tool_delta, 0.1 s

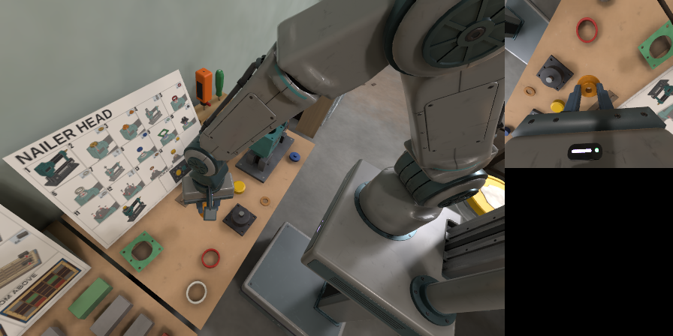R -29 550 269, 0 100 -1, -97 0 -23, 29. Base. Camera 650, 13 79 59, 99 -16 0

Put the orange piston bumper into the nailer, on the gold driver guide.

R474473461500500500495 B500500500
